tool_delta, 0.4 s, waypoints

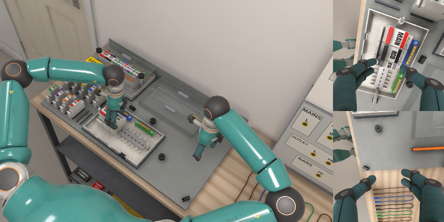R 179 939 539, 0 100 1, 60 -1 80, 55, tips 0 -37 146, 12 36 147, -12 36 147. L -132 1027 725, -1 100 -1, 38 2 92, 53, tips 0 33 143, 12 -34 146, -12 -40 147. Base. Camera 1126, 4 80 60, 100 -6 0

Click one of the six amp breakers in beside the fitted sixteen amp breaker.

R501500500500500500501t500501500i500500500m500500500 L560542468500500500506t500505502i500496501m500502500 B499500500
